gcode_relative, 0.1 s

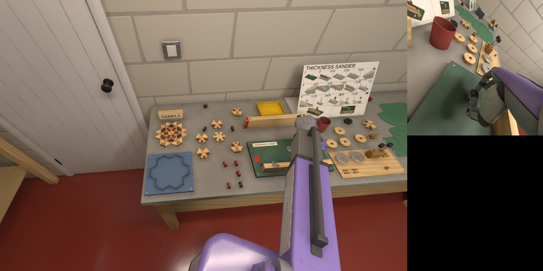R 690 -138 34, -1 1 -100, 23 -97 -1, 1, tips 18 32 104, 19 62 104, 7 33 70, -8 29 65, -17 31 57. Base. Camera 25 196 831, 57 20 -80, 33 -94 0

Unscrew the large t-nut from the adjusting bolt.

G91 G1 X0.5 Y-0.1 Z0.1 A0.0 B0.1 C10.9 S0.0
